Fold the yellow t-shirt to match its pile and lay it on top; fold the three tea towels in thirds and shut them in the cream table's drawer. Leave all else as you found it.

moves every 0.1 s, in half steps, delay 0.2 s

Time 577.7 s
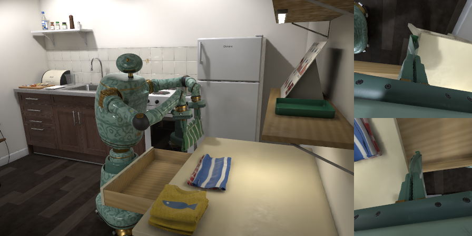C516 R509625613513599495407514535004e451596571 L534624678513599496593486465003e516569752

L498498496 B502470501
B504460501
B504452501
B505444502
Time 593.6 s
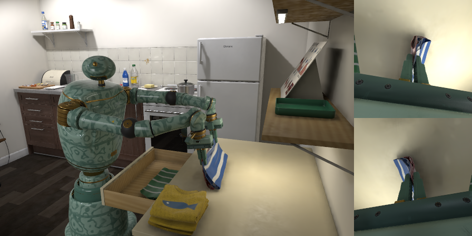C516 R527630514517598494408518535006e446587518 L549629580516598493592482465005e491578638

hold
hold
L498498501
hold
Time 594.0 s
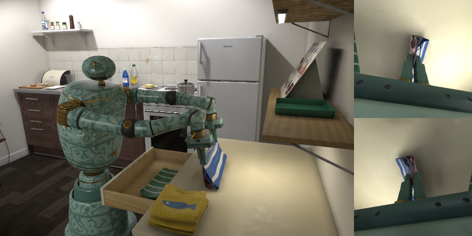C516 R527630514517598494408518535006e446587518 L549630579516598493592482465005e491578637

hold
R492474502 L493476504
R485452505 L487454506
R476448510 L482446509501498502500
R467458514 L474456511
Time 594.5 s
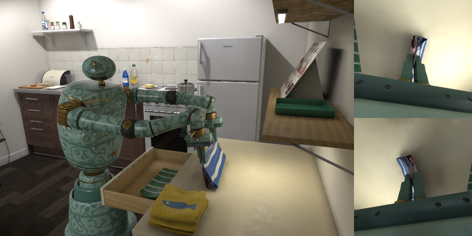C516 R526625515517598494408518535006e446587516 L548625580517598493592482465005e492576639

R457468517499500503500 L462466514
R447474519e482526467 L452472519e504478554
R442480522e478520455 L444480523e501480557
R438486524e473506444 L440488523
